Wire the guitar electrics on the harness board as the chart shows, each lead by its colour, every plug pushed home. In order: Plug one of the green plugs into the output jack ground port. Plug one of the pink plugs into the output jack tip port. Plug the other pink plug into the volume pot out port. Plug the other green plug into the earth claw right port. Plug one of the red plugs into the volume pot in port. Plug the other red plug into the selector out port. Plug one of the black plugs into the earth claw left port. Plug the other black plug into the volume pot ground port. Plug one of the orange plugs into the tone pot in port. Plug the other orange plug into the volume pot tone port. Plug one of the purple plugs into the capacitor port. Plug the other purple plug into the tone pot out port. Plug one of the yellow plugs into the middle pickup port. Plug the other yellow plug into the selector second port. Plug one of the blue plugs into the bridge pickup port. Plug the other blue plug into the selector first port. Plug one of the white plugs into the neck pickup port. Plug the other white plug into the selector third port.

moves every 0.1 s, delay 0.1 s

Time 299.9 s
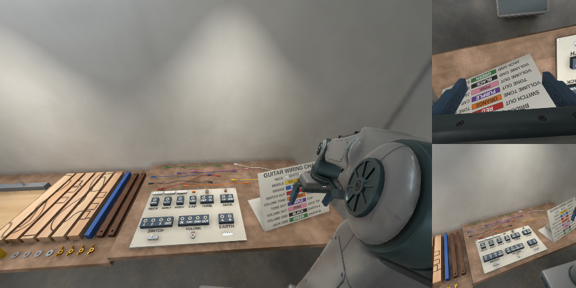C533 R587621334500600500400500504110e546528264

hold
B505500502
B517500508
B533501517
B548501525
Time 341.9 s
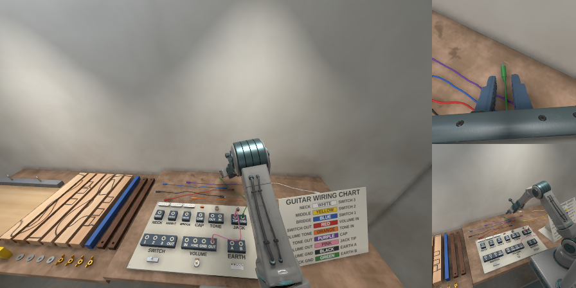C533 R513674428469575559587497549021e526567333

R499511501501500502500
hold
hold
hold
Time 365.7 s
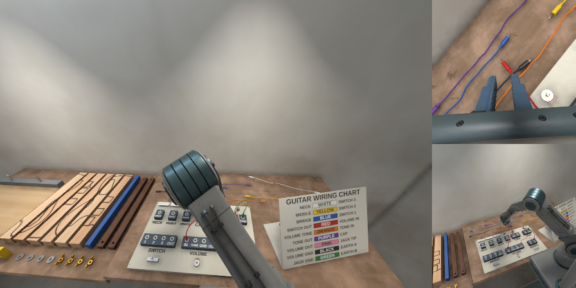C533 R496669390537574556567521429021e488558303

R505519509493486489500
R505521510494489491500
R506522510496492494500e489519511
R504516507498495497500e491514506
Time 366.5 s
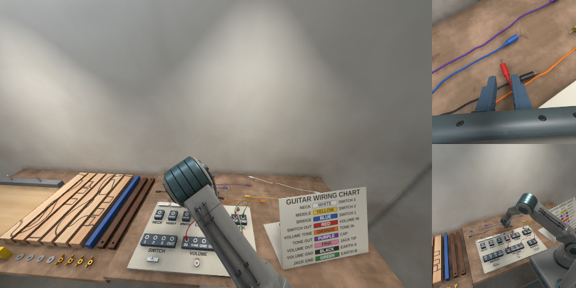C533 R499681396537574557584500446021e485568311

R505506506500503500500
R510512512499505501500
R513517515498506501500
R511517514498505501500
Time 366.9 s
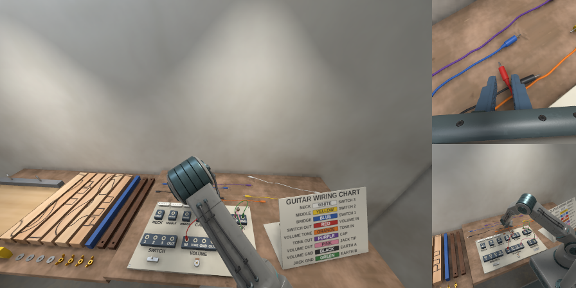C533 R501684399539574555581500442021e486570314

R508518510
R505518506
R502513502
R500506501
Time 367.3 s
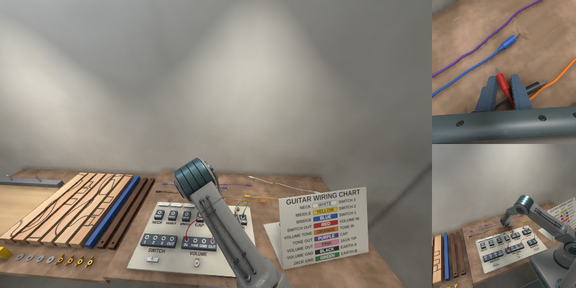C533 R504692403540575552579500439021e487576320

hold
R500500500
R500500499500500500479
hold
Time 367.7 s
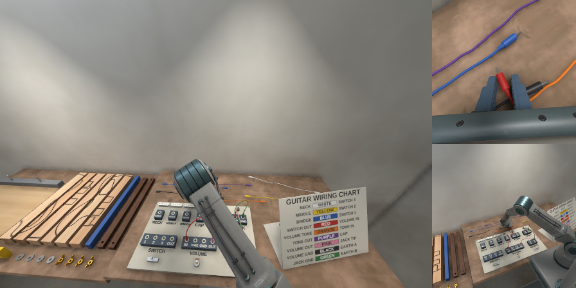C533 R504692403540575552579500439021e486578321

hold
hold
hold
hold
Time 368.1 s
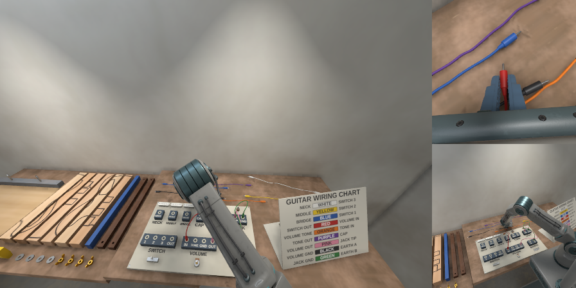C533 R504692403540575552579500439011e486578321

hold
hold
R498486497497500500500
R495472493493499500500
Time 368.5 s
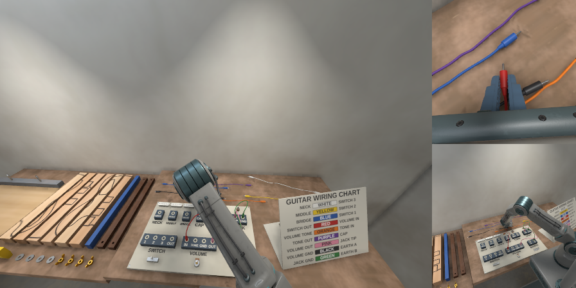C533 R504692403540575552579500439011e486578321

R491463488488498501500
R488465482484497502500
R483467479481497502500
R480470476480496503500
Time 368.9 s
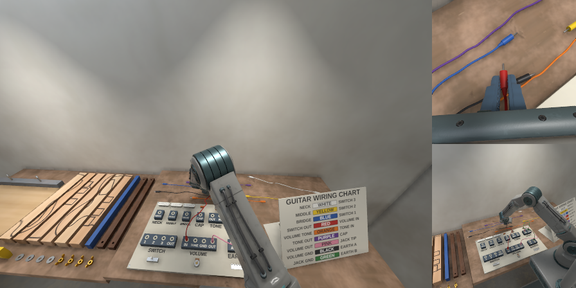C533 R500678397538584540581490443011e499566321

R479473473480496503500
R479475472480496504500
R478476472481496504500
R478478472481496504500
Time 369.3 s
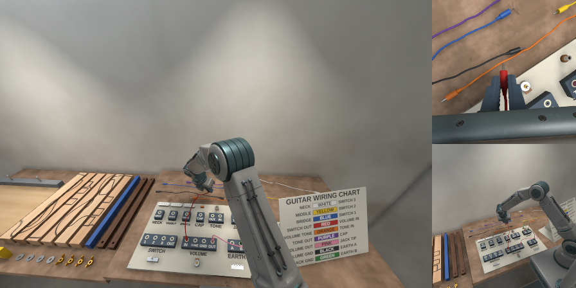C533 R492667387533593518585479452011e511558320

R477479472481496505500
R476481473481496506500
R474484473481495506500
R472487473482495506500
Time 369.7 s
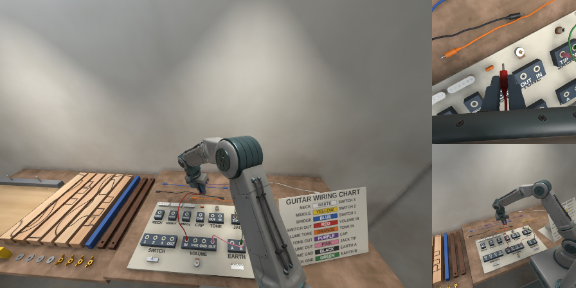C533 R483659376526597495589475463011e515557321

R470492474482495507500
R470495475483496508500
R469499476483496508500
R468502477483496509500
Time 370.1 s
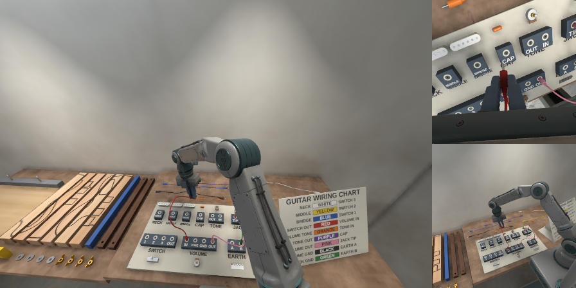C533 R471656365518595473594476475011e516560324

R467506478483496509500
R469510479483496510500
R471514478483496510500
R475519478484497511500
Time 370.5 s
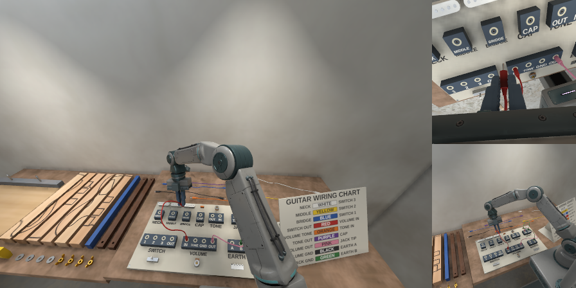C533 R458658356508588453598483486011e513569331

R481525478484497511500
R488529478485497511500e501529517
R493528470487498510500e503520512
R494523462490499508500
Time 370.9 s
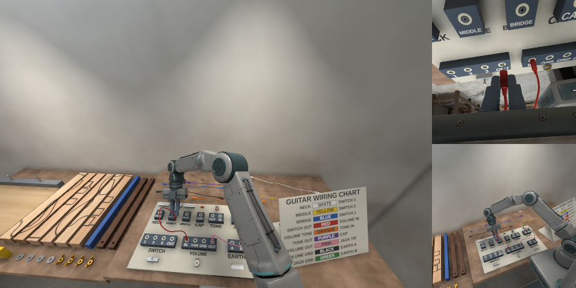C533 R451669347499576435600495493011e513581338

R496516460494499505500
R497511465
R498505478
R500501490
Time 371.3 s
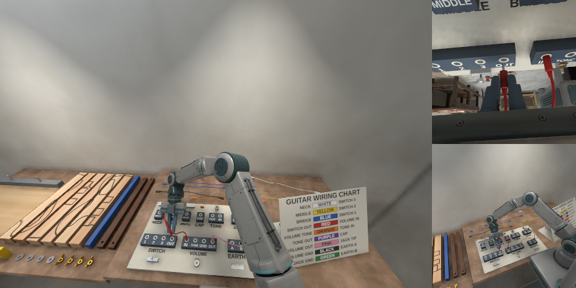C533 R449675332496570429600501495011e514582339

hold
hold
hold
R500500500
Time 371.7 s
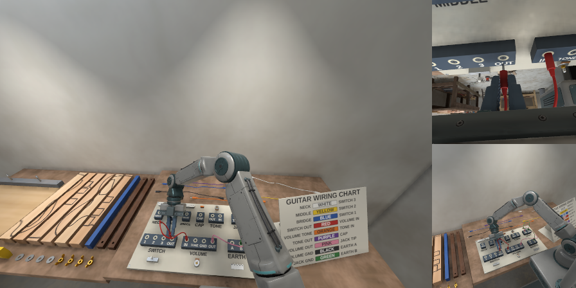C533 R450675331496571429600501495011e514581339

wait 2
R500501500
R501503501500500501500
R501505501
R501506501
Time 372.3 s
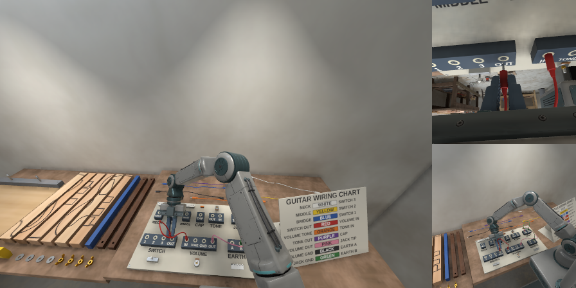C533 R450675332495571429600501495011e514582339

R500507500
R500508500
R500509500
R500510500
